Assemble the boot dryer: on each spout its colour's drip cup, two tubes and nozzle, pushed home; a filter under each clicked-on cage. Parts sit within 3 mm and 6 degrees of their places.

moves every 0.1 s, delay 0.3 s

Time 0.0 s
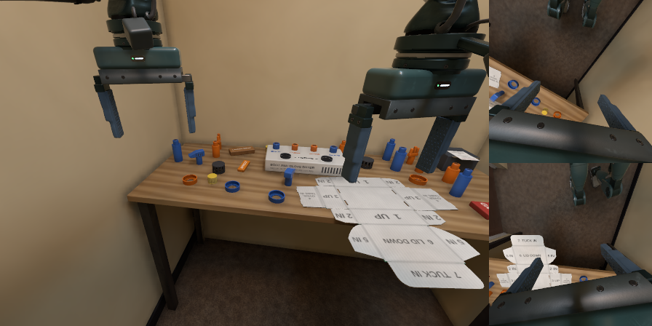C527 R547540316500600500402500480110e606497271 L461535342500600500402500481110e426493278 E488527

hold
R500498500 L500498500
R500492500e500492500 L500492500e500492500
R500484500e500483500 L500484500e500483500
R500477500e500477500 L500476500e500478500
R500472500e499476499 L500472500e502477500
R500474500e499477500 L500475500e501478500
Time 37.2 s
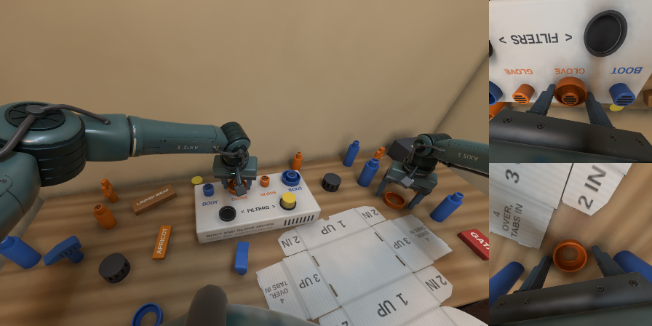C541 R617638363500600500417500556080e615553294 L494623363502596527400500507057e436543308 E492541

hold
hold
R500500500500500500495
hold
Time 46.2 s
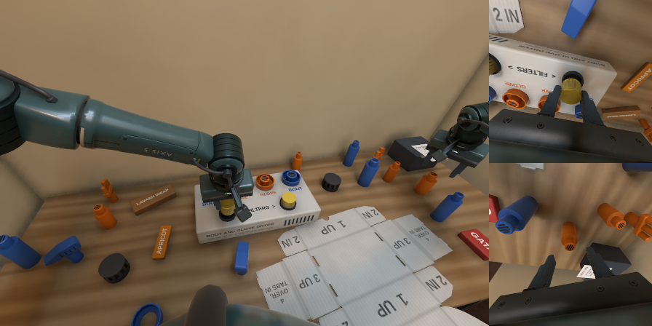C541 R646614373526594523434500575059e619545289 L488616339495597525402500481037e426529305 E492541

R502506504 L498509500
R501509505 L498511500
R500510503 L499509500
R500517501 L500506500
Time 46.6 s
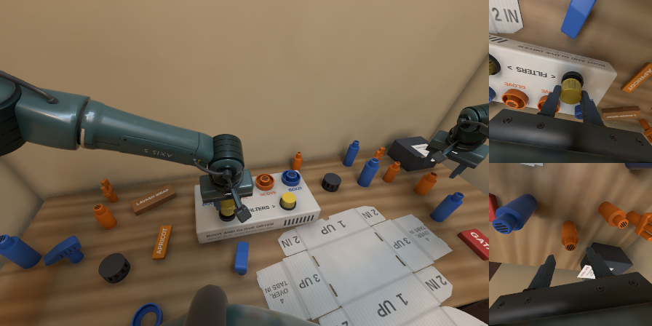C541 R647615374526594523434500575059e618546290 L488617339495597525402500481037e426530305 E492541

R500525500 L500504500
R500529501 L500504500
R500528500 L500505500
R500521500 L500504500
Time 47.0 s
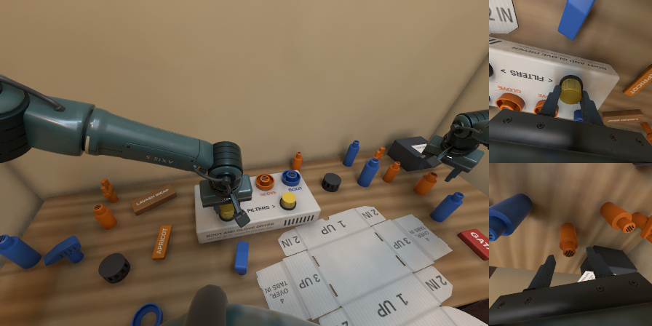C541 R647621375526594523434500575059e617548292 L487620339495597525402500481037e426532305 E492541

R500513500
R500506500
hold
hold
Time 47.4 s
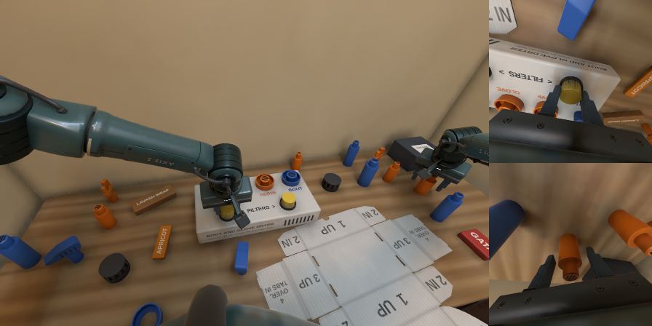C541 R647631375526594523434500575059e614553295 L487621339495597525402500481037e426533306 E492541

R500500501500500500473
hold
hold
hold
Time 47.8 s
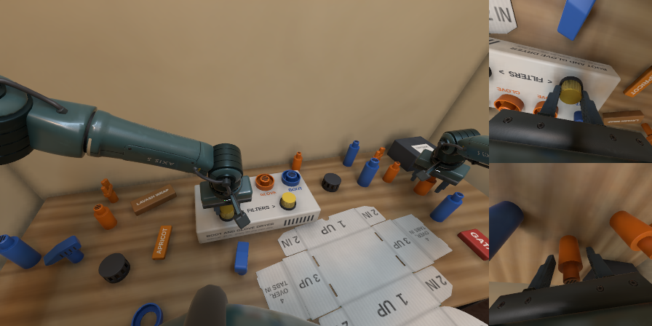C541 R647632375526594523434500575058e613554295 L487621339495597525402500481037e426533306 E492541

hold
hold
R500500500500500500494
hold
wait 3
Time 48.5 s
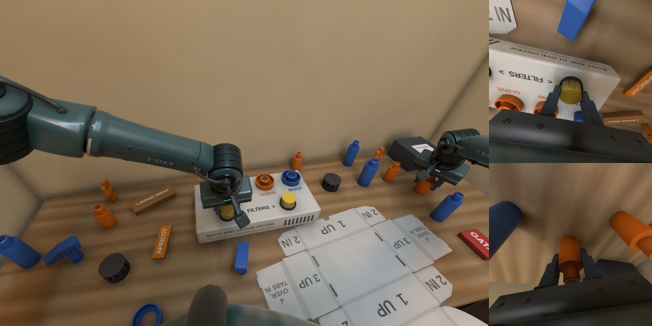C541 R647632375526594523434500575036e613554295 L487621339495597525402500481037e426533306 E492541

L500503500500500500515
hold
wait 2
R500496500 L500496500
R499489500 L500491500
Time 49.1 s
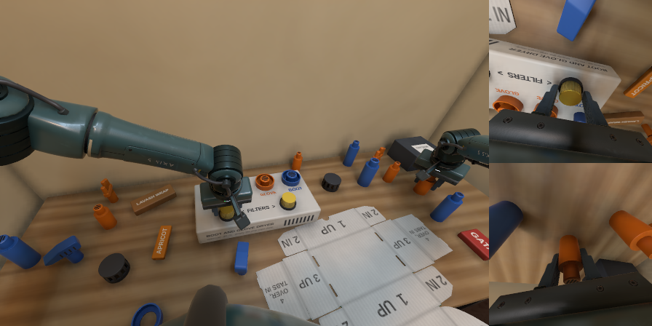C541 R647632375526594523434500575036e613554295 L487622339495597525402500481051e427533306 E492541

R491479499e508485492 L497483501
R478470499500499500500e511478488 L493476500
R465466498500498500500 L481474500
R458468498500498500500 L464479501
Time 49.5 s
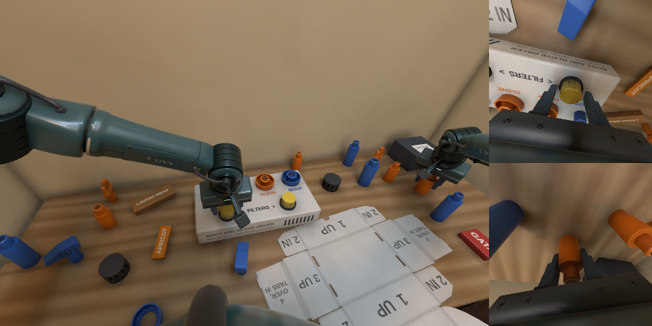C541 R647630375526594523434500575036e614553294 L487620339495597525402500481052e426532305 E492541

R454470498500497500500 L451488502
R452471499 L445496502e456493480
R451472498499497500500 L442501502500500500507e456496477
R450473499499497500500 L442502502e458499475
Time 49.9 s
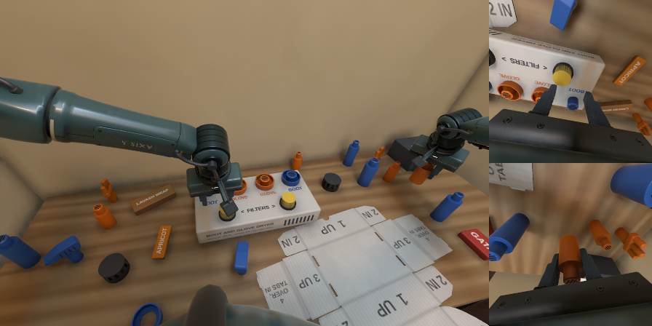C541 R634617374525594524433500574036e618544289 L479610340495597525402500481052e417526302 E492541

R448476499500497501500 L442503502
R448483498500497500500 L443503502
R446492497500497500500 L443503502
R444498498500497500500 L443502502
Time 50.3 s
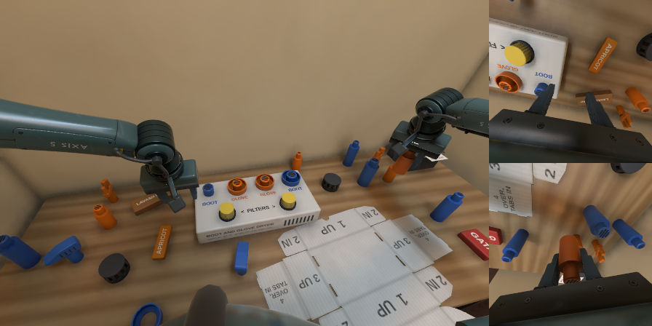C541 R614605373525594524429500571036e619540288 L456610341495597525402500481059e399524292 E492541

R444502498500497500500e483494520 L442503502e470514470
R444502498500497500500 L443503502e473515470
R443502498500496500500 L443506502e478512472
R443502498500496500500 L448509502
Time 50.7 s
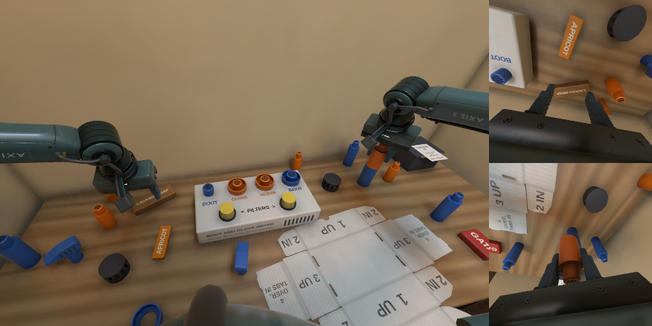C541 R591600372524594526427500568036e615538294 L432611342496597525402500481059e384527280 E492541

R444502498500497501500 L459511501
R444502498500497501500 L472509501
R444502497500497500500 L484506501
R444502498500496500500e465498522
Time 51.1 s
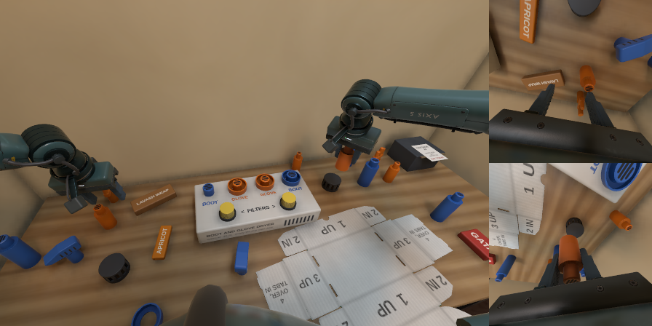C541 R568601371523593527423501564036e606536303 L409613343496597525402500481059e375532269 E492541

R443502498500496500500e461496521
R443503497500497500500
R446505498501497500500
R450509498500497500500
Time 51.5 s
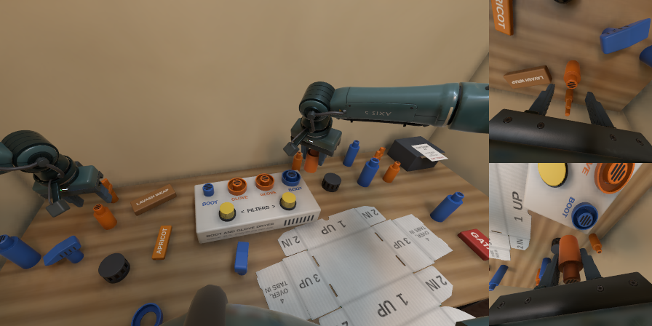C541 R544602370522594528420500561036e593535313 L401616343495597525402500481059e373534266 E492541

R460511498500497500500
R473509498
R486505499
R494502500
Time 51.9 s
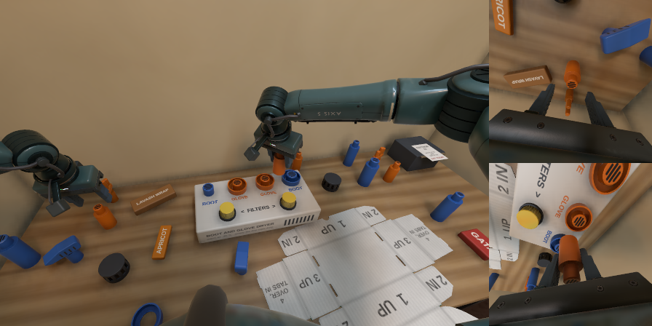C541 R522604369521593529418501557036e576536320 L401615343495597525402500481059e373534266 E492541

hold
hold
hold
R502504500 L500506499
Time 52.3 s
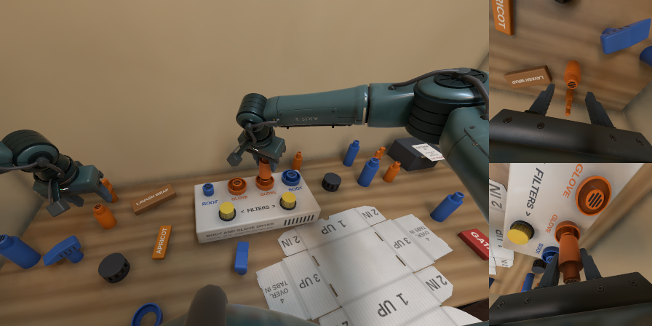C541 R514607368521593529417501556036e569538322 L401615343495597525402500481059e373534266 E492541

R503508500 L499513499
R502510500 L499521499e500513503
R501510499 L500527500e501515505
R500510499 L500530500e503516508
R500509500 L500529500e504511508
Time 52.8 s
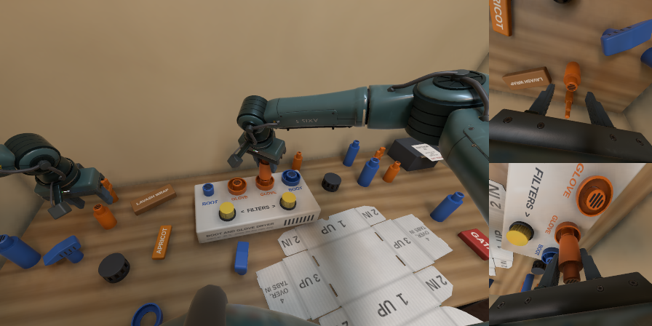C541 R514608368520593529417501556036e569538322 L401618343495597526402500481059e373535267 E492541

R501509501 L500522500e503509506
R501508501 L499512500
R501508500 L500505500
R501509500
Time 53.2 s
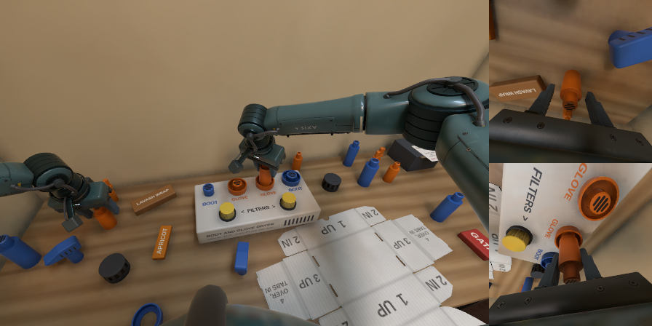C541 R514612368520594529417501556036e569540322 L401630343495597525402500481059e374541269 E492541

hold
hold
L500501501500500500473
hold
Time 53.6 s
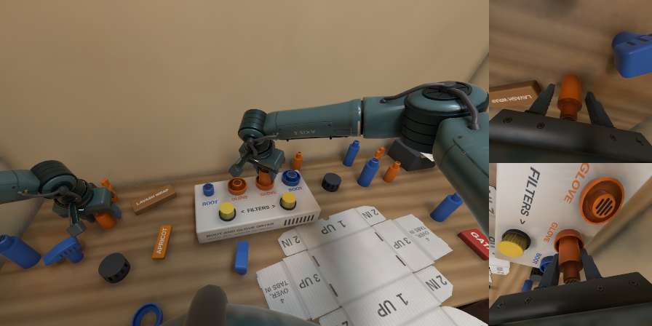C541 R514615368520594529417500556036e569542322 L401633343495597525402500481059e374543270 E492541

L500500500
hold
hold
hold
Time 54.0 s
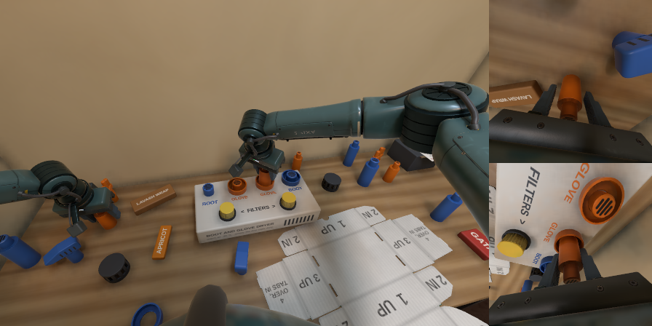C541 R514615368520594529417500556036e569542322 L401633343495597526402500481048e374543270 E492541

hold
L500500501500500500494
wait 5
R501504501500500499515
hold
hold
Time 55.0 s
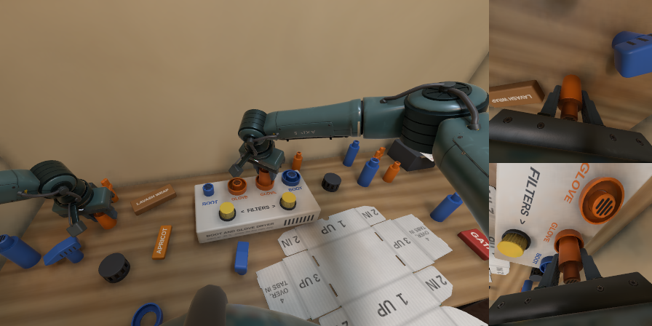C541 R514615368520594529417500556036e569542322 L401633343495597526402500481036e374543270 E492541

hold
R499496499 L500496500
R499491499500500501500 L501489500
R499482499 L509480502500501500500
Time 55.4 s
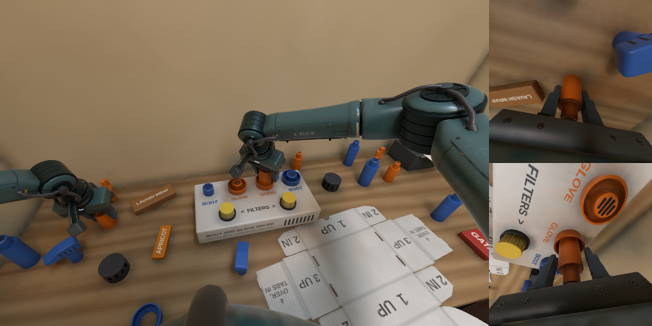C541 R515616368521593529417501556051e568542322 L401633343495597526402500481036e374543270 E492541

R500475500 L521473504500502500500
R502468500 L533472508500502500500
R505464501 L543476510500503500500
R514466503500501500500 L549479511500504500500
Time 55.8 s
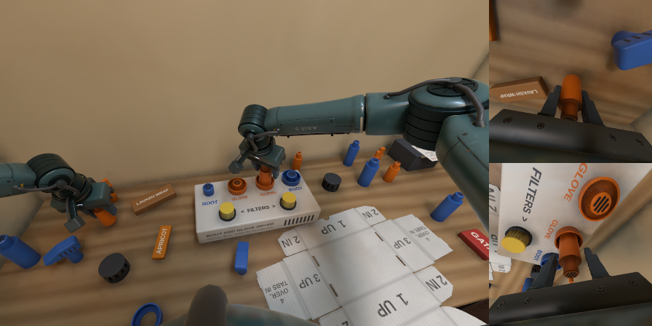C541 R514611368520594529417500556051e569541322 L403627344496596526402500482036e374541269 E492541

R529477505500502500500 L550482511500504500500e522489527
R542490507500503500500 L551483512500504500500
R550499509499504500500 L551485512500504500500
R553504509499504500503 L550485511500504500500
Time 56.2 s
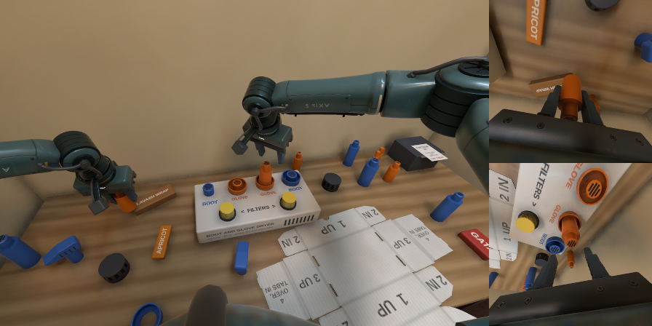C541 R519598369520593529417500556051e573534321 L421617347497597526401500486036e379537276 E492541

R555506509500504500500 L550485511500504500500
R554507509500503500500 L551484511501504499500
R553507509500503500500e527502484 L551485512501504500500e535492523
R554506509500504500500 L551487512500504500500e538493522
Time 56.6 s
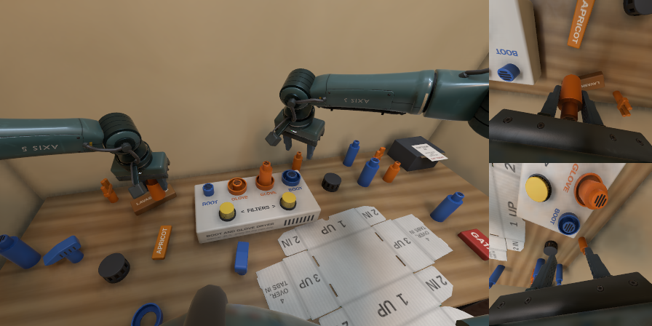C541 R539597372521594528421500561054e587533315 L442611352498597526400500492036e390533288 E492541

R554505509500504500500 L552490512500505500500e540497521
R554506509500504500500 L552495512500505500500e541502519
R554506509500504499500 L553499512501504500500e544506518
R554506509500504500500 L550504511501504499500e543508515
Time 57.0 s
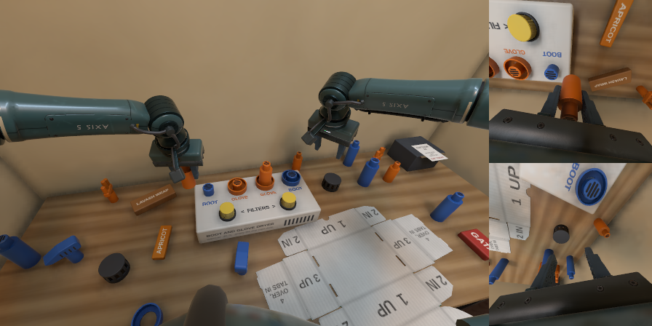C541 R562600376522594527424500565054e599535309 L463605357499596526400500498036e404531297 E492541

R553506509500503500500 L545508510500504499500
R553506509500503500500 L535510508500503500500
R553505509500504500500 L524508505
R553506509500504500500 L513505503501501500500
